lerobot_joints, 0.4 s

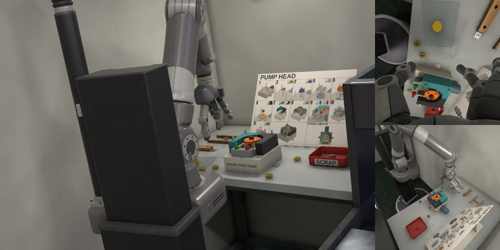R joints 7 23 27 100 -32 69 1, 576 132 137, 0 0 -100, 100 7 0, 99, tips 0 -65 176, 30 124 157, 0 58 178, -30 124 157. Torso joints 655. Camera -987 -661 597, 84 48 -24, 46 -87 -16
{"j1.pos": 7.4, "j2.pos": 23.4, "j3.pos": 27.2, "j4.pos": 100.5, "j5.pos": -31.6, "j6.pos": 69.5, "j7.pos": 1.2, "grip.pos": 65, "thumb_x.pos": 0.0, "thumb_y.pos": -64.7, "thumb_z.pos": 175.6, "index_x.pos": 30.3, "index_y.pos": 124.2, "index_z.pos": 156.9, "middle_x.pos": 0.0, "middle_y.pos": 58.1, "middle_z.pos": 177.8, "ring_x.pos": -30.3, "ring_y.pos": 124.2, "ring_z.pos": 157.1, "t1.pos": 655.4}

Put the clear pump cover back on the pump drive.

{"j1.pos": -0.5, "j2.pos": 26.9, "j3.pos": 27.5, "j4.pos": 99.2, "j5.pos": -33.0, "j6.pos": 67.5, "j7.pos": 10.7, "grip.pos": 47, "thumb_x.pos": 0.0, "thumb_y.pos": -52.6, "thumb_z.pos": 175.6, "index_x.pos": 30.3, "index_y.pos": 124.3, "index_z.pos": 156.8, "middle_x.pos": 0.0, "middle_y.pos": 38.5, "middle_z.pos": 177.6, "ring_x.pos": -30.3, "ring_y.pos": 123.8, "ring_z.pos": 157.5, "t1.pos": 655.4}
